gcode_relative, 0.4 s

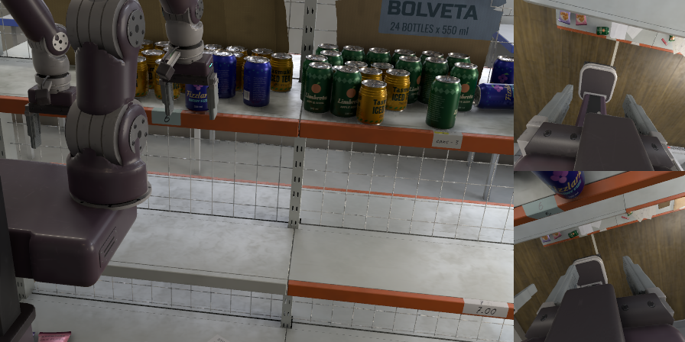R 394 -247 1056, 21 -2 -98, -7 -100 1, 84. L 349 28 973, 0 0 -100, 0 -100 0, 94. Camera -783 -511 1472, 90 9 -42, 12 -99 4

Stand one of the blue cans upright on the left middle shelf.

T1 G91 G1 X76.0 Y9.2 Z62.7 A-1.3 B-15.5 C-0.9 S84.0
